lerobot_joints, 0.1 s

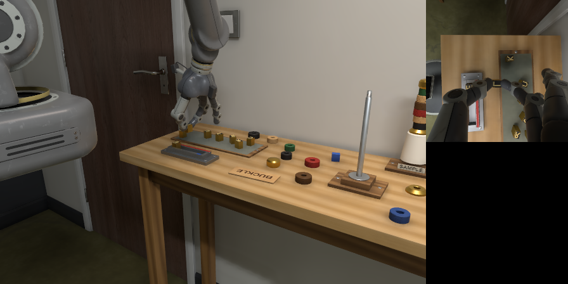R joints 6 39 19 110 12 34 -22, 576 187 75, 4 38 -93, 100 5 6, 14, tips 0 -20 175, 30 100 175, 0 17 178, -30 98 175. Torso joints 810. Camera -72 -559 348, 67 67 -32, 70 -71 -2
{"j1.pos": 6.2, "j2.pos": 38.8, "j3.pos": 18.7, "j4.pos": 109.8, "j5.pos": 12.4, "j6.pos": 33.9, "j7.pos": -22.1, "grip.pos": 9, "thumb_x.pos": 0.0, "thumb_y.pos": -20.4, "thumb_z.pos": 175.3, "index_x.pos": 30.3, "index_y.pos": 99.7, "index_z.pos": 174.7, "middle_x.pos": 0.0, "middle_y.pos": 17.4, "middle_z.pos": 177.7, "ring_x.pos": -30.3, "ring_y.pos": 97.6, "ring_z.pos": 175.1, "t1.pos": 809.6}

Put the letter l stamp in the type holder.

{"j1.pos": 10.9, "j2.pos": 36.1, "j3.pos": 21.1, "j4.pos": 116.6, "j5.pos": 13.3, "j6.pos": 31.7, "j7.pos": -26.6, "grip.pos": 0, "thumb_x.pos": 0.0, "thumb_y.pos": -9.7, "thumb_z.pos": 171.6, "index_x.pos": 30.3, "index_y.pos": 99.2, "index_z.pos": 175.0, "middle_x.pos": 0.0, "middle_y.pos": 0.9, "middle_z.pos": 171.0, "ring_x.pos": -30.3, "ring_y.pos": 94.0, "ring_z.pos": 175.9, "t1.pos": 809.7}
